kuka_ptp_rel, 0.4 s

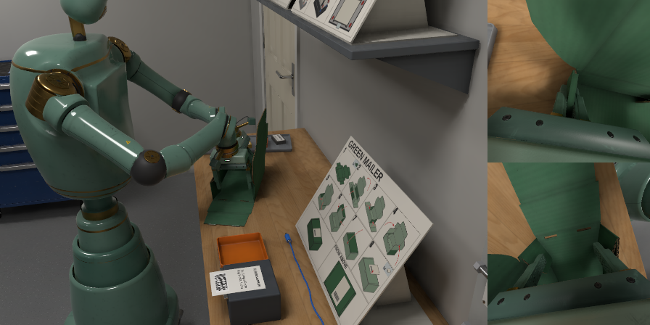R joints 61 22 -70 89 90 -105 12, 491 -69 46, 9 11 -99, -99 14 -7, 91. L joints 46 25 -61 97 44 -87 -101, 550 106 30, 58 -7 -81, -12 -99 0, 9. Torso joints 371. Base. Camera 641 -1318 735, -8 89 -44, 100 7 -5

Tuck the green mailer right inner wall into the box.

R: PTP_REL {A1 0.19, A2 -0.95, A3 0.00, A4 -0.90, A5 -0.01, A6 0.15, A7 0.00}
R: GRIP(94.3)
L: GRIP(0.0)
